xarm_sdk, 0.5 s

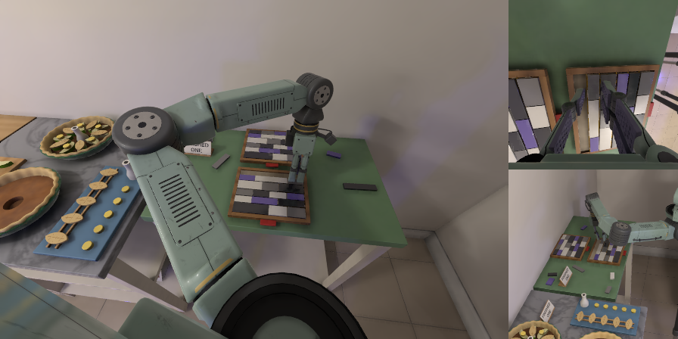R 650 55 853, -17 -4 -98, -95 -24 18, 29. Base. Head 22 48. Camera 229 29 1314, 62 25 -74, 37 -93 0
arm.set_servo_cartesian([650.0, 55.0, 853.2, 169.9, 0.0, -75.8])
arm.set_gripper_position(203)
base.move(0.0, 0.0, 0.0)
head.move(21.6, 48.0)

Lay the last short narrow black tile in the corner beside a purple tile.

arm.set_servo_cartesian([676.5, 154.1, 881.8, 172.5, -0.2, -94.7])
base.move(-0.2, 0.1, 0.0)
